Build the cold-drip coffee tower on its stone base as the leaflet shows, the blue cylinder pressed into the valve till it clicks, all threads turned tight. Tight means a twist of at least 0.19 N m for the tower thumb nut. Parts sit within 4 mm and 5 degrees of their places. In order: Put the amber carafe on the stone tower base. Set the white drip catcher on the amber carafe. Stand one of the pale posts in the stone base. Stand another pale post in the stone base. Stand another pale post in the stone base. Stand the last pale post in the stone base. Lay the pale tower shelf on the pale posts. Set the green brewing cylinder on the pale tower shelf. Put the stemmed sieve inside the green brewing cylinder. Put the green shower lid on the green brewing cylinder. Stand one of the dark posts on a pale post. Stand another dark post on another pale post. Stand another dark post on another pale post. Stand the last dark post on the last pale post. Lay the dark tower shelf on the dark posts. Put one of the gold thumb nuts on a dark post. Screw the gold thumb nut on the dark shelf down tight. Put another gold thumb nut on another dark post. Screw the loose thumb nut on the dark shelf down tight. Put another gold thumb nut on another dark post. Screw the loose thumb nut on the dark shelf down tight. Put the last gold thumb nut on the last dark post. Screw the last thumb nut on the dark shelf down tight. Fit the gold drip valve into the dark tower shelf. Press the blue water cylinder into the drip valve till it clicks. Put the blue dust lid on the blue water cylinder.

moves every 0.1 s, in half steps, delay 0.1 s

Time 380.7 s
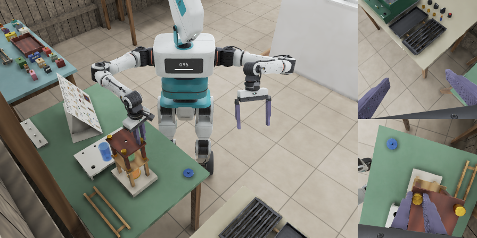C546 R451764473500600499430500429023e403704532 L584747477507586450401500486128e634716554

R500512500502608500500
R500512500502608500500
R498512500500608500500
R498512502500608500500e500490504
R500512500502608500500e504488502
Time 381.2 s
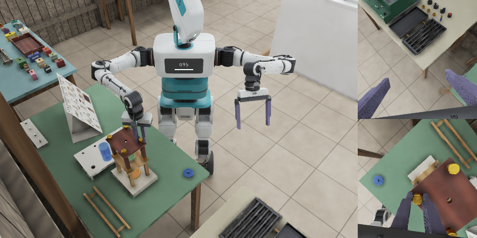C546 R451764473500600499402500522023e403703532 L584747477507586450401500486128e634716554

R500512500502608500500e502492502
R498512500500608500500e500494502
R500512502500608500500e500492504
R500512500500608500500e502492502
R500512500500608500500e502492502
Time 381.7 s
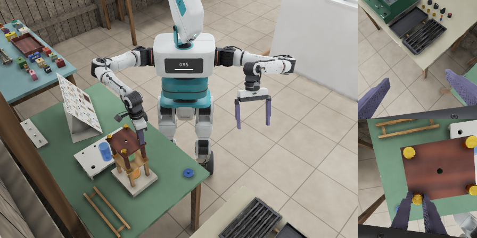C546 R451765474499600499476500597023e405698533 L584747477507586450401500486128e634716554

R500512500500608500500e502492502
R500512500500602500510e502492502
R498512500500564500500
hold
R500504500500504500500
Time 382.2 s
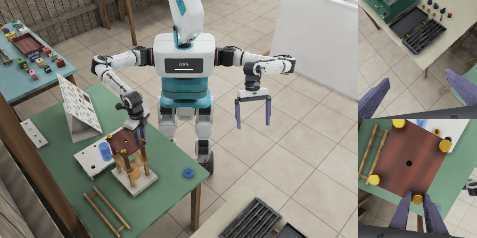C546 R451765474499600500551500586033e405696533 L584747477507586450401500486128e634716555

R500498500500494500500
R500494500500456498500
R500492500500414498500
R500494500500396500500e498506500
R500498500500394500500
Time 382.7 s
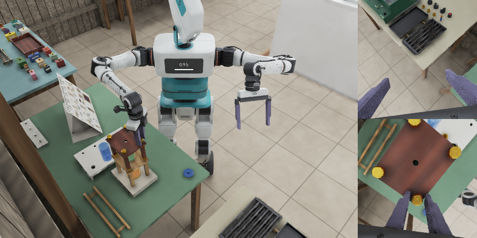C546 R451765474500600500512500599033e404698533 L584747477507586450401500486128e634716554

R500500500500394500500
R500500500500394500500e498510496
R500500500500394500500
R500500500500394500500
R500502500500394500500e498508498
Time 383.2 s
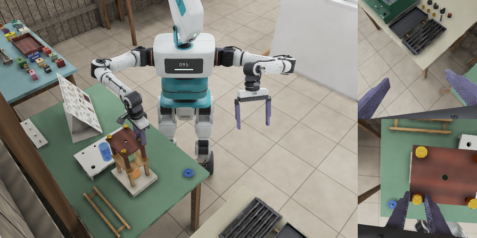C546 R451765474500600500429500570033e404701533 L584747477507586450401500486128e634716554

R500500498500392500500
R500500500500392500500
R500500500502394500500e500508498
R500500500500394500500
R502500500500394500500
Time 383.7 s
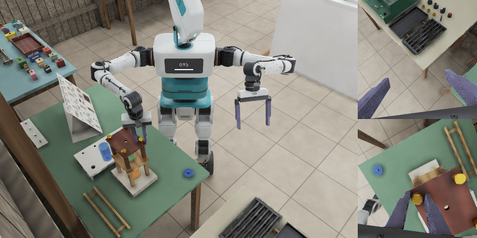C546 R451765474500600500403500477033e403703532 L584747477507586450401500486128e634716555

R500502500500394500500e500508498
R500500500500394500500
R500500500500394500500
R500500500500392500500e500506498
R500500500500392500500
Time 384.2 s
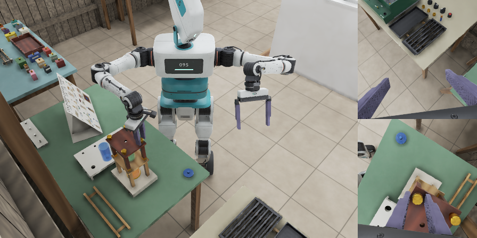C546 R451765474500600500478500403033e403706531 L584747477507586450401500486128e634716554

R500500500500394500500
R500502500500394500500e498504500
R498500500500394500500
R500500500500394500500
R500502500500394500500e500508498
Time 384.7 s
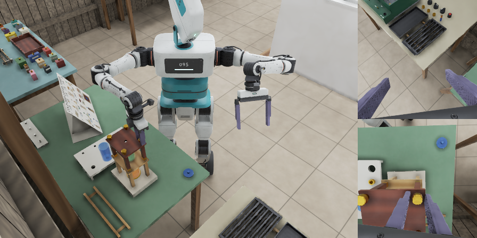C546 R451765474500600500563500423033e403708531 L584747477507586450401500486128e634716555

R500500500500392500500
R500498500500400498467
R500500500500438498500
hold
hold
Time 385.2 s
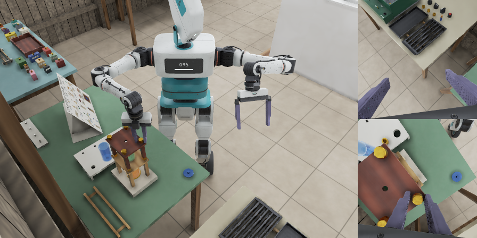C546 R451765474500600500600500499027e403710530 L584747477507586450401500486128e634716555

hold
hold
R500504500500500500493e500492502
R500508500500508500500e500496500
R500510500500544500500
R500510500500584500504
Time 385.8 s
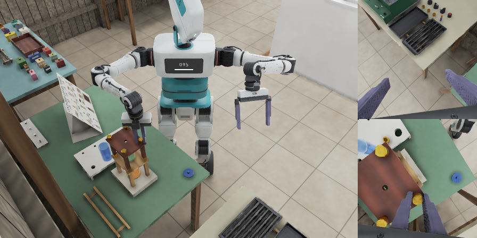C546 R451765474500600500600500497023e403709531 L584747477507586450401500486128e634716554

R500510500500602500500e500494502
R500510500502606500500
R500510500502606500500
R500510500502606500500
R498510500500606500500e498496502
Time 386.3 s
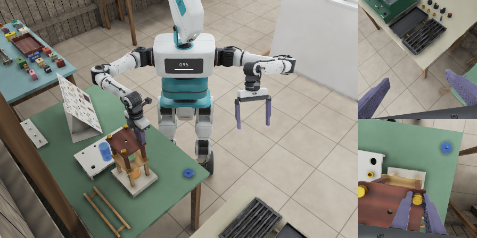C546 R451765474500600499561500420023e403708531 L584747477507586450401500486128e634716554

R500510500500606500500e500490502
R500510500502608500500e502494500
R500510500502608500500e502496500
R498510502502606500500e500498500
R500510502502606500500e500494502
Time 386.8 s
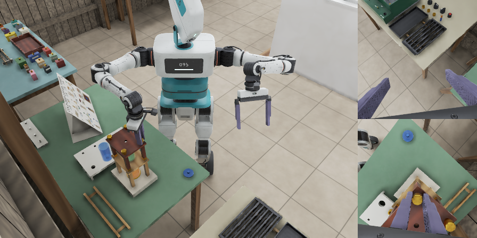C546 R451765473500600499466499406023e403706531 L584747477507586450401500486128e634716554

R500510500502606500500
R500510500502606500500
R500510502502606500500
R500510502502606500500e502492502
R500510500502606500500e502488504
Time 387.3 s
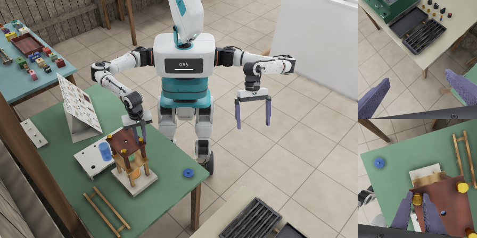C546 R451765474500600499403500477023e403704532 L584747477507586450401500486128e634716554

R500510500502608500500e502492502
R500510500500608500500e500494502
R500510500500606500500e500494502
R500510502500606500500e500494502
R500510500502606500500e502494502
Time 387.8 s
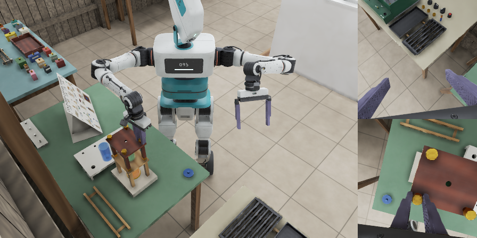C546 R451765474500600499435500576023e404700533 L584747477507586450401500486128e634716554

R500510500502606500500e502492502
R500510500500606500500e502492502
R500508500500608500500e502490504
R500506502500600500500
R498504500500564500500
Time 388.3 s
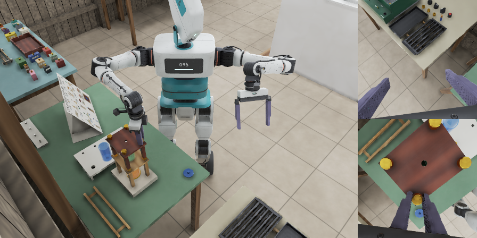C546 R451765474500600500528501596024e405697533 L584747477507586450401500486128e634716554

hold
R500502500502506500500
R500502502
hold
hold
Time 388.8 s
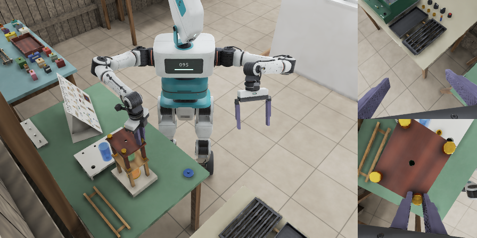C546 R451765474500600500545500589023e405697533 L584747477507586450401500486128e634716554

R500502500500502500512
hold
hold
hold
R500496500
R500474500
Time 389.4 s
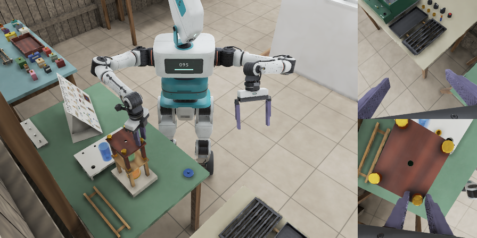C546 R451766474500600500545500589035e405697533 L584747477507586450401500486128e634716554

R498450502500498500500
R481442519498484504500
R457448539493468510506
R433472563491454513500e433484563
R416498578491444517509e418500578
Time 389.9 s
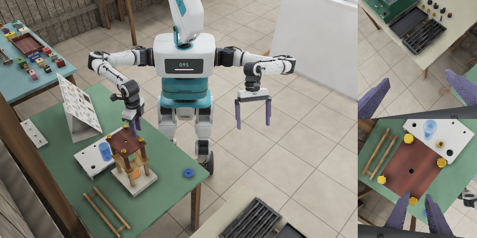C546 R444753480495600496530506595035e401693538 L584747477507587450401500486128e634716554

R409510583494438522500e417516584
R411512585496438524506e425526584
R413520584498440526500
R413534582500442526503
R422556572502446526500
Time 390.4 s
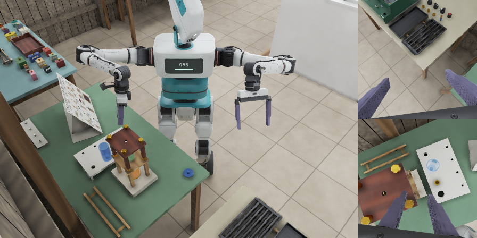C546 R418758504479596481466511593051e376702567 L584747477507586450401500486128e634716555

R433576563502454524500
R450596548502464520500
R465610533503474514500
R481618519503484510500
R491620507502492506500
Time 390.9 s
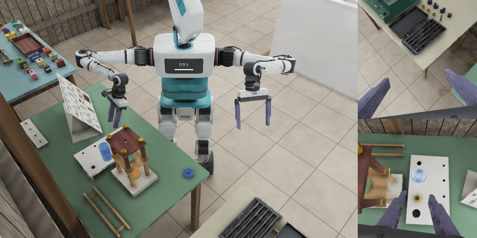C546 R406785516471592474438502578051e368719582 L584747477507586450401500486128e634716555

R498620502500496502500
R498620502500496502500
R498618502e507530466 Le500498500
R500610500500498502500e511534463
R502586500500498500500
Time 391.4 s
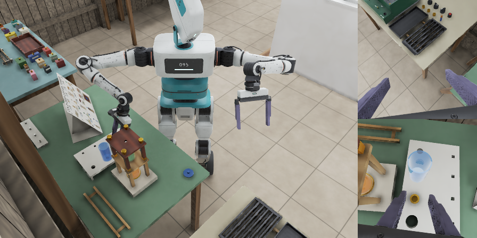C546 R405814516469591474435500576051e369724576 L584747477507586450401500486128e634716554

R502556498500498500500
R500528500
hold
hold
hold
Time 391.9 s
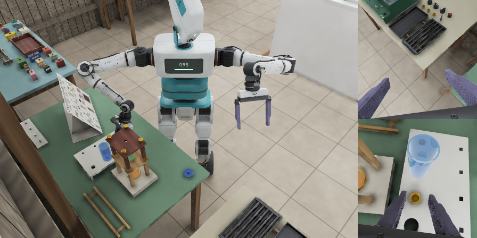C546 R405825516469591473434500575051e371728570 L584747477507586450401500486128e634716555

R502518496
R502534494498498498500
R500538496
R500534500500500500460
R502520500500500500460
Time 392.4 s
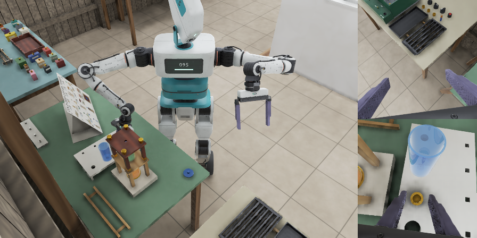C546 R406832515470591473434501575051e372730568 L584747477507586450401500486128e634716555

R502506500500500500460
hold
R500500500500500500460
R500500500500500500470
R500496500
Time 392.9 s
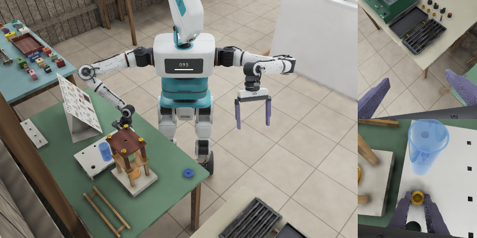C546 R406833515470591473434500575029e372731567 L584747477507586450401500486128e634716555

R500478500
R498456500
R500438500
R500422500
R500402498500498500500
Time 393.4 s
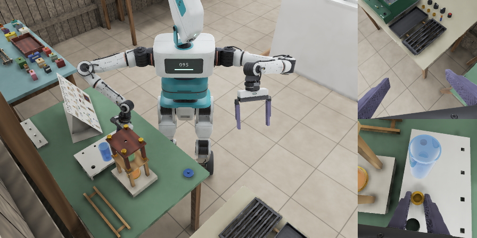C546 R406823515470591473434501575029e371728571 L584747477507586450401500486128e634716555

R500386498
R500378500500496500500
R500378500
R500378498502496500500
R500378498502496500500
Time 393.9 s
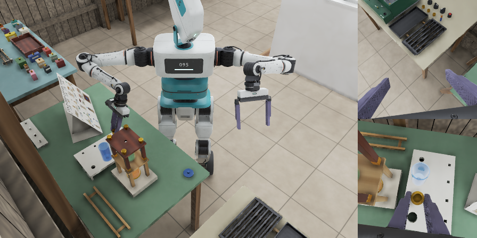C546 R406791515471591471431501573029e368723583 L584747477507586450401500486128e634716555

R502378496500496500500
R505378492500494500500e507466483
R514384473502486500500e511452465
R528394452502474500500
R544422427502462500500
